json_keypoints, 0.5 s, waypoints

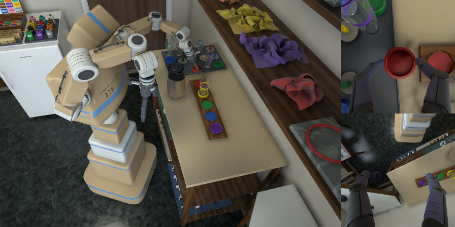R 368 -180 432, 0 0 -100, 0 100 0, 126, tips 0 -74 146, 0 74 147. L 450 573 75, 38 21 -90, 47 -88 0, 68, tips 0 46 146, 0 -38 146. Base. Camera 635 -809 1205, -17 61 -77, 96 28 2
{"right": {"points": [368.2, -179.8, 552.4, 367.9, -253.0, 432.5, 367.9, -106.9, 432.3], "thumb": [0.0, -74.4, 146.1], "index": [0.0, 73.7, 146.7]}, "left": {"points": [404.1, 548.5, 182.7, 470.6, 534.5, 74.5, 429.6, 612.1, 74.9], "thumb": [0.0, 46.4, 145.8], "index": [0.0, -37.9, 146.4]}, "base": [0.0, 0.0, 0.000]}

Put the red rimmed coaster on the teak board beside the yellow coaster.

{"right": {"points": [368.1, -179.8, 552.5, 367.9, -252.9, 432.5, 367.9, -106.8, 432.4], "index": [0.0, 73.6, 146.8]}, "left": {"points": [429.6, 486.6, 177.7, 486.0, 457.8, 69.5, 476.2, 529.9, 69.6], "thumb": [0.0, 32.3, 145.0], "index": [0.0, -15.2, 141.6]}, "base": [-0.2, 0.2, -0.001]}
